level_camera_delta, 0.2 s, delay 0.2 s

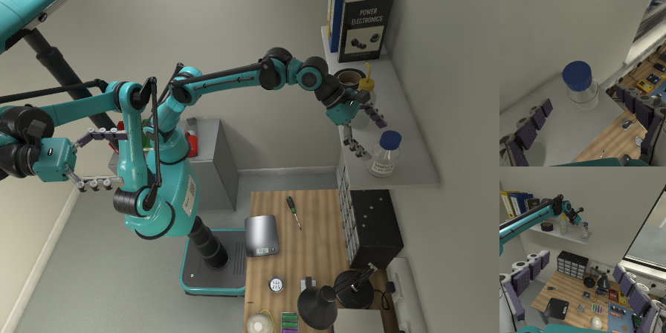R -346 431 376, 93 31 17, 16 7 -98, 116. L 250 609 492, 63 67 -40, -54 0 -84, 116. Camera 2245, -13 80 59, 99 16 0

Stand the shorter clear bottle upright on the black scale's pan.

R501500500500500500500 L531553479500501500500
